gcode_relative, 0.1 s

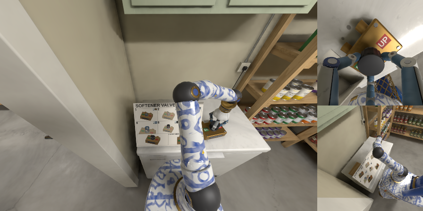R 427 -247 96, 0 -1 -100, -93 -37 1, 52, tips 0 -32 146, 30 19 146, -30 19 146. Base. Camera 21 149 703, 70 -2 -71, -3 -100 0

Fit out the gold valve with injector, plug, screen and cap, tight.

G91 G1 X0.2 Y0.0 Z-0.4 A-0.1 B0.1 C-11.4 S37.1
